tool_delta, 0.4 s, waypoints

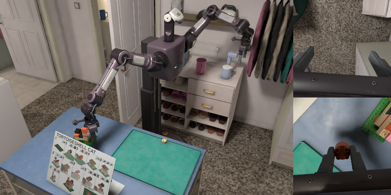R -356 1065 1121, 0 100 0, -42 1 91, 30. L 691 838 1688, 0 100 0, 57 0 82, 110. Base. Camera 2036, -2 57 82, 100 3 0

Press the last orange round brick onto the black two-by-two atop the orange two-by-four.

R562639448499500555470 L500500500500500500500 B500500500
